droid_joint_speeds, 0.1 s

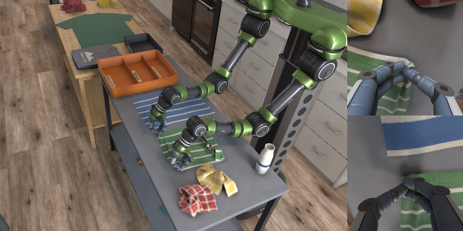R joints -15 36 72 -10 -69 -165, 719 -67 31, -1 0 -100, -100 -1 1, 0, tips 0 -4 143, 12 4 145, -12 4 145. L joints -4 31 79 -7 -71 -170, 713 188 32, 0 0 -100, 99 11 0, 0, tips 0 6 143, 12 -8 145, -12 -7 145. Torso joints 571. Base. Camera 1150 924 1083, -35 -67 -65, -90 42 5

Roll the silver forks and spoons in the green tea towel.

[0.04, 0.13, -0.24, 0.02, 0.11, -0.02, 1.00, 0.000, 0.000, 0.000, 0.000, 0.000, 0.000, 0.000, 0.000, 0.000, 0.00, 0.13, -0.22, -0.01, 0.09, 0.01, 1.00, 0.000, 0.000, 0.000, 0.000, 0.000, 0.000, 0.000, 0.000, 0.000, 0.000, 0.000, 0.000, 0.00]
